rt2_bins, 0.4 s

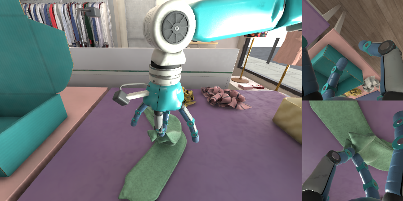R 377 -150 901, 1 -2 -100, 73 -68 2, 0, tips 0 -5 124, 77 0 122, 0 7 123, -76 0 122. L 267 266 1101, 1 1 -100, -94 33 -1, 30, tips 0 22 123, 95 0 110, 0 -21 123, -93 0 111. Base. Head -22 28. Camera 161 -34 1111, 82 -33 -47, -37 -93 0

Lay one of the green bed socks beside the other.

0 116 146 108 130 133 128 254 128 128 128 128 128 128 128 128 128 128 128 128 128 128 128 128 128 128 195 128 128 128 128 128 128 128 128 128 128 128 128 128 128 128 128 128
